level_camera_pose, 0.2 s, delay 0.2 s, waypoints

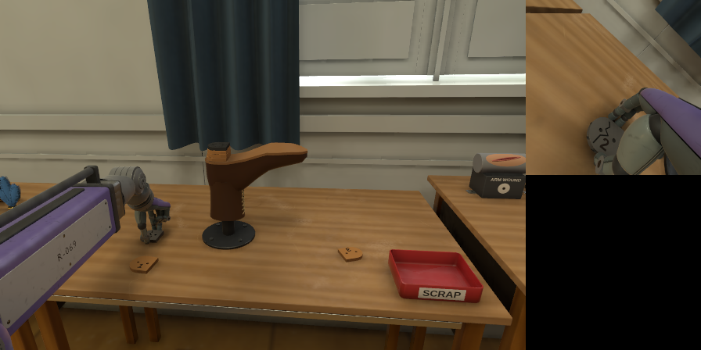R -320 495 854, 0 100 0, 11 0 99, 51, tips 16 15 122, 23 83 123, 7 79 123, -8 29 71, -17 30 61. Camera 513, -1 36 93, 100 2 0
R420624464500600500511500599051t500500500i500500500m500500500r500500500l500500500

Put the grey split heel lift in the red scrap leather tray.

R423606462500600500510500600035t499510499i500498501m500489498r500499495l500500497
